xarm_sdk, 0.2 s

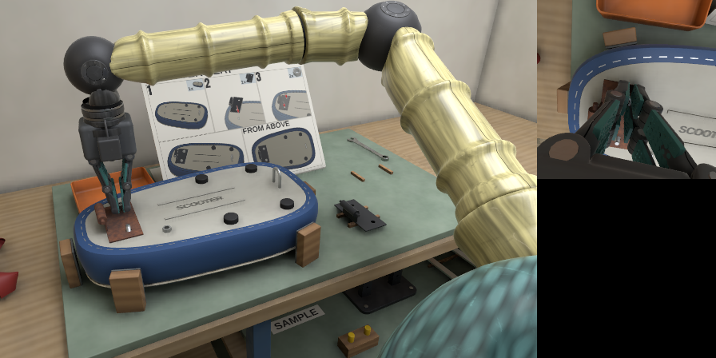R 731 -108 137, 0 1 -100, -48 -88 -1, 6. Camera 113 211 521, 57 -67 -47, -76 -65 0
arm.set_servo_cartesian([730.8, -107.8, 136.8, -179.6, 0.2, -28.5])
arm.set_gripper_position(45)

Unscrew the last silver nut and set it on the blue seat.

arm.set_servo_cartesian([731.0, -108.3, 140.2, -179.7, -0.5, -3.0])
arm.set_gripper_position(1)
